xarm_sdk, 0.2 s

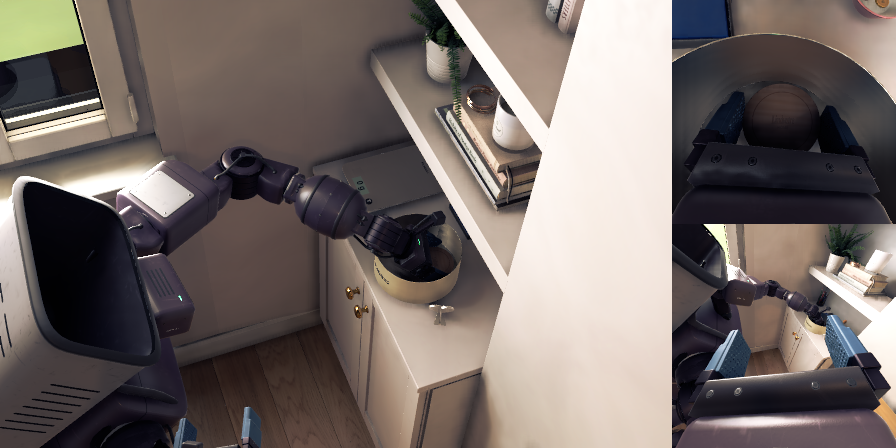R 373 -299 1226, 37 93 -6, 88 -32 36, 94. L 970 146 791, 72 -18 -67, -26 -97 -1, 88. Camera 324 -899 2424, 22 59 -78, 94 -35 1
right.set_servo_cartesian([373.5, -299.2, 1225.9, 100.3, -68.8, 148.7])
right.set_gripper_position(850)
left.set_servo_cartesian([969.9, 146.5, 791.5, -179.0, -48.2, -15.6])
left.set_gripper_position(792)

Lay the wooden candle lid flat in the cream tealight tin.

right.set_servo_cartesian([373.9, -299.3, 1226.1, 100.3, -68.8, 148.8])
left.set_servo_cartesian([969.9, 146.5, 788.5, -179.0, -48.1, -15.6])
left.set_gripper_position(850)
